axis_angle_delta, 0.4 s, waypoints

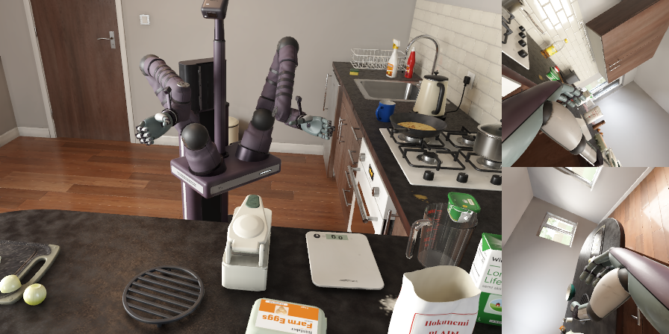R 343 -512 376, 91 -37 17, -31 -90 -30, 43, tips 15 12 140, 21 70 141, 4 70 141, -12 71 136, -27 72 121. L 528 -3 332, 47 -86 17, -87 -49 -4, 114, tips 15 24 137, 21 -109 141, 4 -109 141, -13 -110 136, -28 -111 118. Camera 1437 -1047 816, -69 58 -43, 64 77 3

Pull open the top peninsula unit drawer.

right position: 2.3 -1.9 -3.7; rotation: 0.75 -0.18 -0.63 17.0; gripper: 3.5; thumb: 0.0 0.5 0.0; index: 0.0 -0.4 0.0; middle: 0.0 -0.4 0.0; ring: 0.0 -0.3 0.0; little: 0.0 -0.2 0.0
left position: 0.0 0.0 0.0
